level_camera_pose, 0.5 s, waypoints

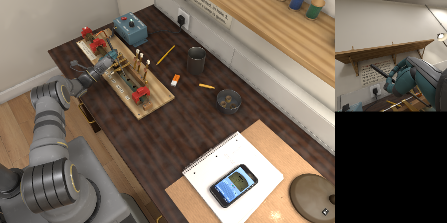R -221 752 809, 36 7 93, 77 -59 -25, 0, tips 15 30 91, 16 45 92, 6 37 53. Base. Camera 884, 0 83 56, 100 0 0
R445688452536507593577441475000t500500500i500500500m500500500 B500500500

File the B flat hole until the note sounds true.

R443681454536503593579446471000t502515491i504485489
